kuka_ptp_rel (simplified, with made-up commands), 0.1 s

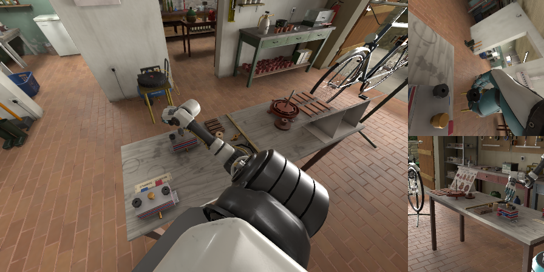R joints 14 31 100 33 -59 -33, 556 -394 182, 37 -29 -88, 83 53 18, 27, tips 15 25 124, 24 68 125, 6 67 125, -10 43 56, -22 42 51. Torso joints 429. Base. Head -50 49. Camera 43 -65 729, 42 -51 -75, -77 -64 0

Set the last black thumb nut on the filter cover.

PTP_REL {A1 0.01, A2 4.00, A3 -0.85, A4 7.30, A5 -2.75, A6 -4.19}
GRIP(12.2)
